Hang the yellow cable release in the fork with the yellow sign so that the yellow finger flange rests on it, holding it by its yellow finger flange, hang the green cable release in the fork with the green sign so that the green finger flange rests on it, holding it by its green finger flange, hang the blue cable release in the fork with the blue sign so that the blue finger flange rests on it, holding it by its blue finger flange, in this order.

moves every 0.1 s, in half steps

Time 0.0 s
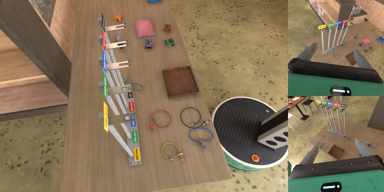C560 R561551446442553438427501569110e641596511 L547543278424549543549499587110e649576218

R503498501 L503498501
L501506502
L499520503500500500495
L492544506505496497500
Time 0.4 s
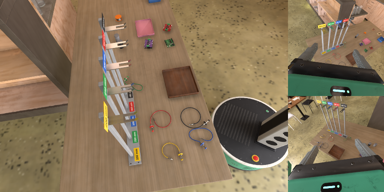C560 R560551446442553438427501569110e641596511 L546547278424550543549498587105e649577218

L484572508511492494494
L481584508518488491500
L484582508525484487495
L486574508527482483500
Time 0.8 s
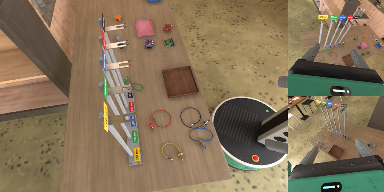C560 R560551446442553438427501569110e641596510 L541565280424549543539481590094e655581219

R505498502 L488564507527482483495
L489560506527482483500
L489558506526482486494e509496504
L491558505526482486500e509494504
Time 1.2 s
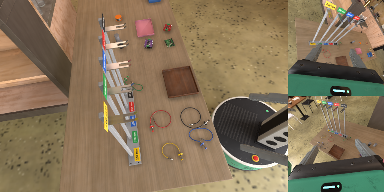C560 R561551446442553438427501569110e641596511 L537579281424549543523458588083e659581220

L490558503527480483495e506486503
L491558505527480483500
L489558506527482483495
L489558506527482483500
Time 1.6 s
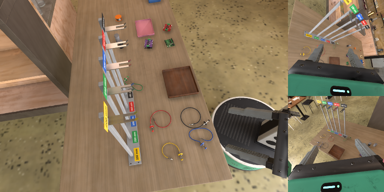C560 R561551446442553438427501569110e641596511 L534593282424549543503437578073e660577221

L491558505526482481495
L493556504525484480500
L492556502524486476494e470486495
L490556503522486473500
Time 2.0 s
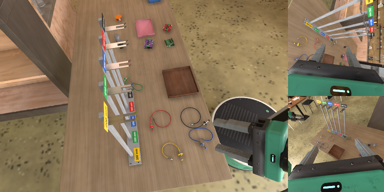C560 R561551447442553438427501569110e641596511 L531606283428553544483425564062e656573221

L491556505522488473495
L494554506521488471500
L495552503518488470495
L493554504516488471500e456488494
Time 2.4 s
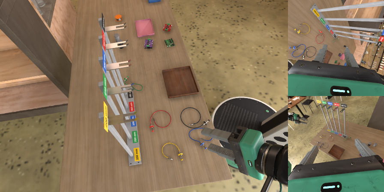C560 R561551446442553438427501569110e641596511 L529619284437562547460422549052e648569219

L493554504516486471494e454490495
L496554505516486471500e452492496
L495552503515486469495e452490496
L495554503515484469500e447494499
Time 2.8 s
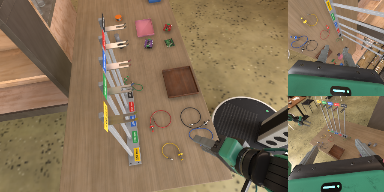C560 R561551446442553438427501569110e641596511 L527632285447569549438429533041e638568218

L496554505514484470500e445500500
L496552505511484469500e447500499
L496552505511482469500e446498501
L496554502511482469500
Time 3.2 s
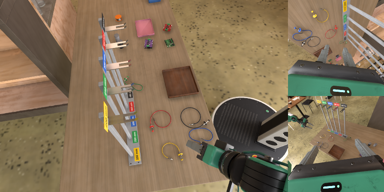C560 R561551446442553438427501569110e641596511 L525644286457576550419443517041e627568218

L496554502511482469500
L497552504509482470500
L499554503507482471500
L499554503506480469500
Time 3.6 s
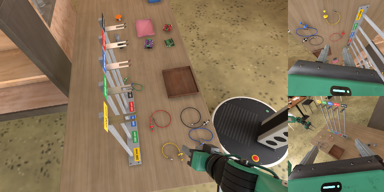C560 R561551446442553438427501569110e641596511 L524657286469581550407463501041e615569219

L497552504506480469500
L497556504505482470500e446524508
L499562503504482469500e446532508
L498572501502484470500
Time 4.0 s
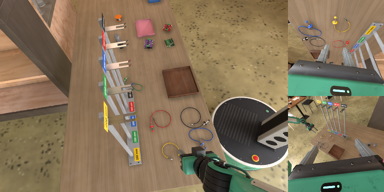C560 R561551446442553438427501569110e641596511 L523671287482585550402487486041e603573221

L498586501500486470500
L499586503499490478500
L501572502
L503548501499498498500
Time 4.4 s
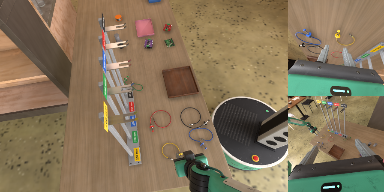C560 R560551446442553438427501569110e641596511 L522689287490586549402500480041e591581225

L504526498
L504510500
L503502501498500501500
R503500501
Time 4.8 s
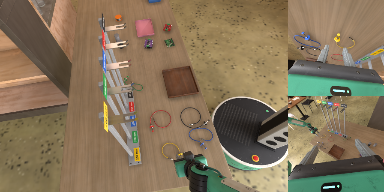C560 R561551446442553438427501569110e642596511 L522691287490587549402500480041e589582225

hold
hold
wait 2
L504494500
hold
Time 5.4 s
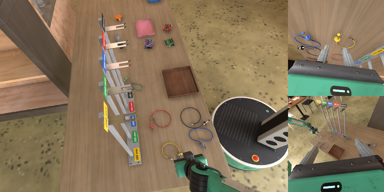C560 R561551446442553438427501569110e642596511 L522691287490587549402500480041e589582225

L503496501
hold
hold
L500510504500500500497
L498526510
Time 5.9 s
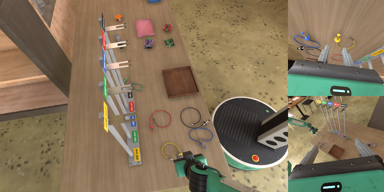C560 R561551446442553438427501569110e642596511 L522693288490587549402500480038e588583226

L497542511500502500497
L496550509
L498544505500500500497
L502530504
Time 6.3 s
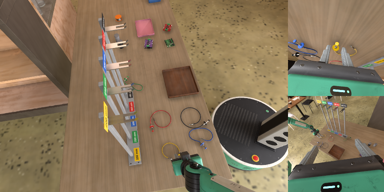C560 R560552446442553438427501569110e642596511 L521703290491587549402501481032e582588229

L503516501
L503508501
L503502501
hold
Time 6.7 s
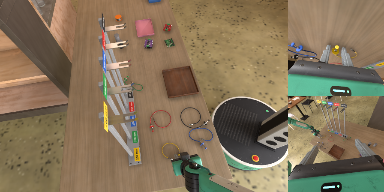C560 R561551446442553438427501569110e642596511 L521705290491587549402501481032e581590229

L502498499501500502497
hold
L502498499500500500497
hold
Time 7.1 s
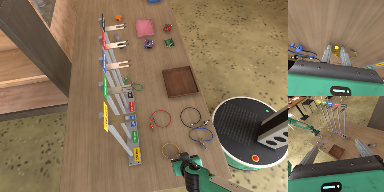C560 R561551446442553438427501569110e642596511 L521705290491586550402500481027e581590229

L501498502500500500497
hold
L503498501500500500497
hold
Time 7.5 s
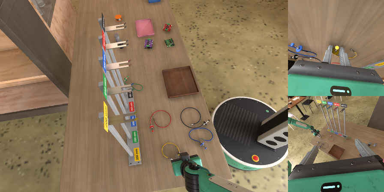C560 R561551446442553438427501569110e642596511 L521705290491586550402500481021e581590229

L503498501500500500497
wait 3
L503488501
L503474501
L500454500
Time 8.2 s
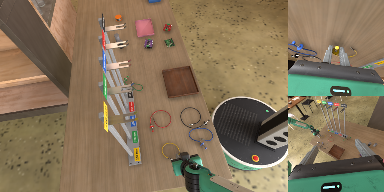C560 R561551446442553438427501569110e642596511 L521703290491586550402500481021e582589229

L498438501
L493420504
L491408505501502502500e533478485
L487402505498510505500e535484484
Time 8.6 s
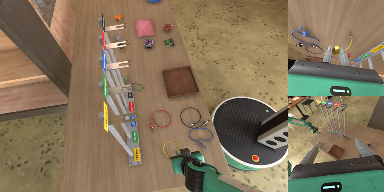C560 R561551446442553438427501569110e642596511 L519686290490586549402500481021e589582225

L482402505498518510500e525484491
L482414505499526514500e519490492
L487430505498532517500e512496496
L485436506497532520500e505498497
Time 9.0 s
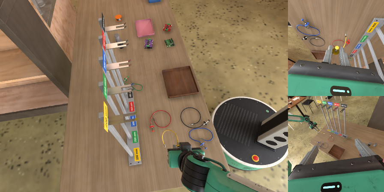C560 R561551446442553438427501569110e641596511 L515667291490586549401489500021e594580223

L489444506496532518500
L487442505495532521500
L488446504493530522500
L488444507490526524500
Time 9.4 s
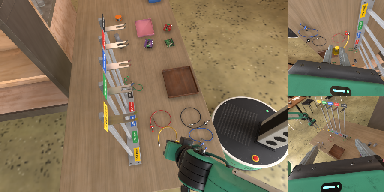C560 R561552446442553438427501569110e642595511 L512655292489587548406475524021e596579223

L488446507488524524500
L488448504485524524500
L488450504484522525500
L488450504482520525500
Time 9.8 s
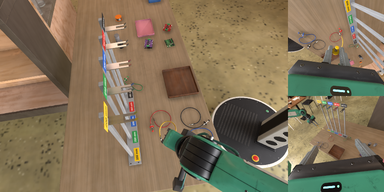C560 R561551446442553438427501569110e642595511 L508644292481589541418462544021e598578222

L488450504482520525500
L489450506481522524500
L489450506478522523500
L489450506477522521500
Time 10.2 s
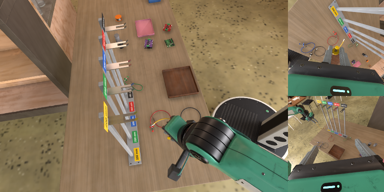C560 R561551446442553438427501569110e642595511 L505633293470590530435457563021e598578222

L488450504477522521500
L488450504476520519500
L489448506476520519500e478514509
L489450506475522518500
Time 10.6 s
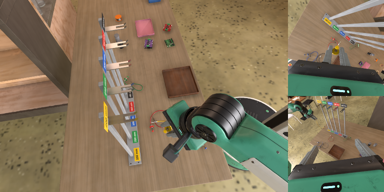C560 R561552446442553438427501569110e642596511 L502622294460590519453462579021e595579223

L488450504475522518500
L486448503475520518500
L488450504473520517500
L487450505472520515500
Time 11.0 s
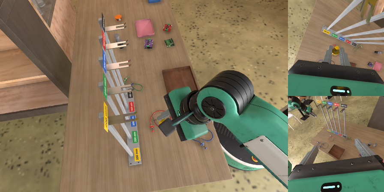C560 R561551446442553438427501569110e641596511 L499611295451587509471474592021e590582225

L486448503471520513500
L480442501469516514500
L478434501472512515500
L476434501479508511500
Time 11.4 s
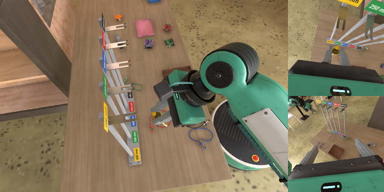C560 R561551446442553438427501569110e641596511 L494599295443582496485494599021e581585229

L478442501486504508500
L486462499e470506520
L495478498e483500511
L500490500e490502507
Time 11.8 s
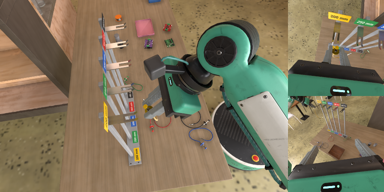C560 R561551446442553438427501569110e641596511 L490590295441580492486499599021e575587233

Le493504504
hold
hold
hold
